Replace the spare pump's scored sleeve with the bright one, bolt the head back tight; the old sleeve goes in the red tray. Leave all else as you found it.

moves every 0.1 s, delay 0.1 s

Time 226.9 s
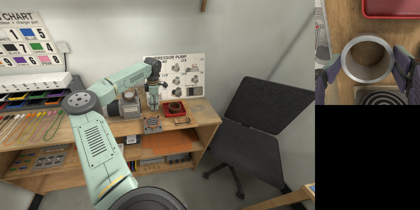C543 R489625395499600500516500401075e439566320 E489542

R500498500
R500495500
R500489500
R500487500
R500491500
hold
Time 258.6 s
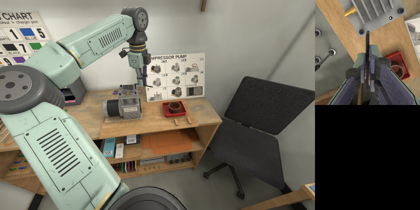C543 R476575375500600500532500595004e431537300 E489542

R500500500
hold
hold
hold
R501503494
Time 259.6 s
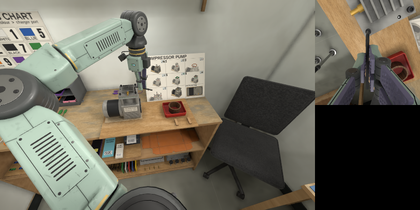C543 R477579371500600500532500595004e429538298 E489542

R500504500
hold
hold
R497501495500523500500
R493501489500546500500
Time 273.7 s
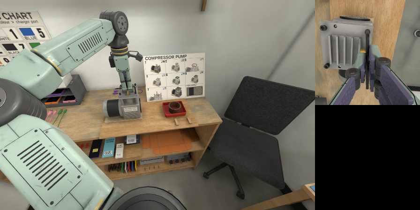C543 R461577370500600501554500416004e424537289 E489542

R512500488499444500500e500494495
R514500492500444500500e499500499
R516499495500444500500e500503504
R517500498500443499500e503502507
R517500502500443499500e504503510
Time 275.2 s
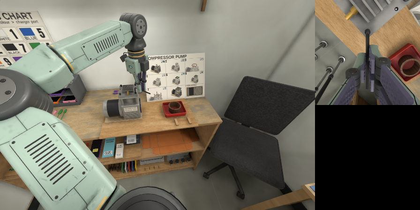C543 R476579370500600500553500585004e428537295 E489542

R495501495500524500500
R490501490500548500500
R485500491500557499500
R483500494499558500500
R482500497499558501500
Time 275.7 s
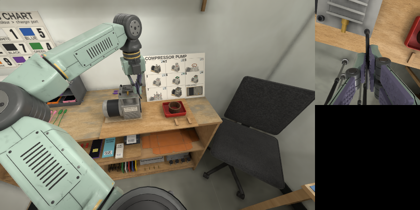C543 R470579366501600500597499523004e422544294 E489542

R482501501500558501500
R483501505500556500500e496507499
R484501508500557500500e498503499
R486501511501558500500e501497500
R489501514501558500500e504496504
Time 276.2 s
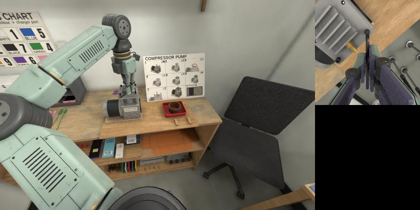C543 R462580368501600500567499426004e421549294 E489542

R492501516501557501500e506495506
R495500518501559501500e508499511
R500501519501558500500e509501514
R503501518501557500500e510497512
R507501517501558500500e510500514
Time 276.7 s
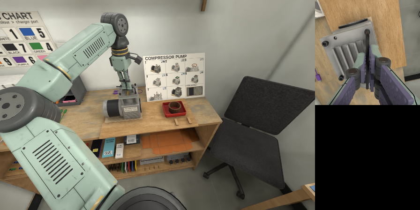C543 R460579378500600499458500409004e425547299 E489542

R510501515501557500500e510506517
R514501512501559500500e510498512
R516501510501559500500e510496510
R517501506500558500500
R517500502500554499500
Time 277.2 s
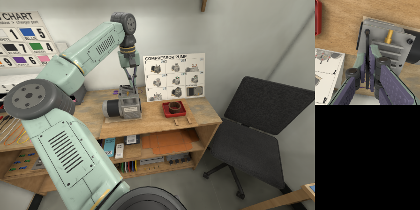C543 R468580384500600499400500494004e430548306 E489542

R511497500500533499500
R502494500500507500500
R493493500500477500500
R486497498500455500500
R483500495500444500500
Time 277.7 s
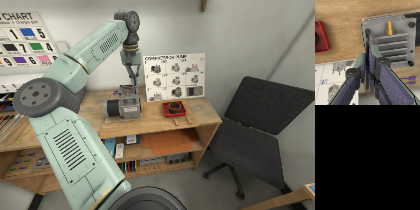C543 R465578383500600500405500470004e431547306 E489542

R484500492500443500500
R487500489500442500500
R489500487500443500500
R492500484500444500500
R495499483500442500500e492490481
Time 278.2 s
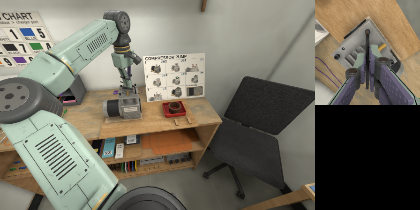C543 R460578377500600500471500404004e426542297 E489542

R499499483500443500500
R503500483500442500500
R507500483500443500500e499486484
R509500485500443499500e498493489
R512500489500445499500e498499496
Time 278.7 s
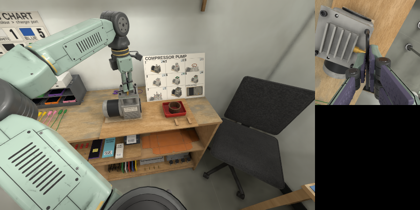C543 R462578368500600501576501436004e424536288 E489542

R514499491499445499500e500499500
R516500494499444500500e501502504
R517500498500443500500e503501506
R518500502500443500500e504504510
R517500505500443500500e504508515
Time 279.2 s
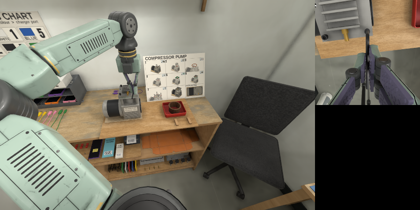C543 R470578366500600500597500523004e425536290 E489542

R515500508500442500500e507503514
R513500511500444500500e508503515
R509501508500461500500e505505511
R503503503500485500500
R500505500
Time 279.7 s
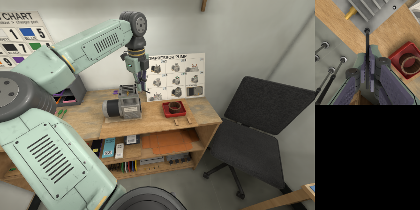C543 R476579370500600500554500584004e428539297 E489542

R500505500
R500504500
R500503500
hold
hold
R495501495500524499500
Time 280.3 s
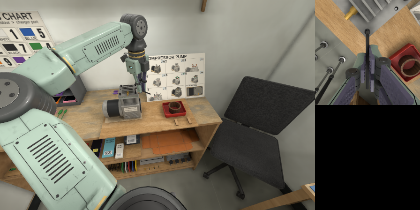C543 R476580370500600500554500584004e427539297 E489542

R489500490500548499500
R485500490500557500500
R483500493500558501500
R482500497500559501500e492514498
R482500501500558500500e495506497
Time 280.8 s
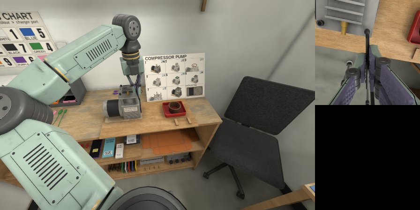C543 R469580366500600500599500513004e421548294 E489542

R483500505500557500500e497507500
R484501508500557501500e499503500
R487501511501556501500e501501502
R489501514501558500500e503495501
R492501517501559500500e506495506
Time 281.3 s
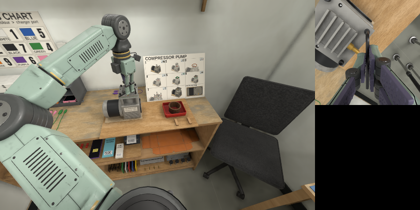C543 R461580370501600499551499414004e421549294 E489542

R496500518501558501500e509492508
R500500519501559501500e510497513
R503500518501558500500e509505516
R507501517501558499500e510501514
R510501515501558500500e511497513
